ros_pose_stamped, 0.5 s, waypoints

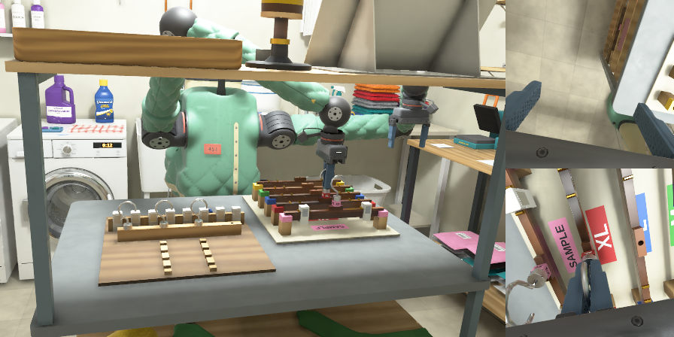R 683 204 129, -1 0 -100, -100 5 1, 4. L 516 565 208, 0 0 -100, 0 -100 0, 110. Base. Camera 1830 -345 500, -93 26 -26, 26 97 5
right_pose: {position: {x: 0.6834, y: 0.2039, z: 0.1294}, orientation: {x: 0.688, y: -0.725, z: -0.001, w: 0.004}}
right_gripper: {position: 0.0042}
left_pose: {position: {x: 0.5156, y: 0.5650, z: 0.2079}, orientation: {x: -1.000, y: 0.000, z: 0.001, w: 0.000}}
left_gripper: {position: 0.1100}
base: {forward: 0.0000, left: 0.0000, turn_left: 0.000}

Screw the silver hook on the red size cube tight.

right_pose: {position: {x: 0.6832, y: 0.2040, z: 0.1298}, orientation: {x: 0.621, y: -0.784, z: 0.001, w: 0.001}}
right_gripper: {position: 0.0000}
left_pose: {position: {x: 0.5160, y: 0.5647, z: 0.2079}, orientation: {x: -1.000, y: 0.000, z: 0.001, w: 0.000}}
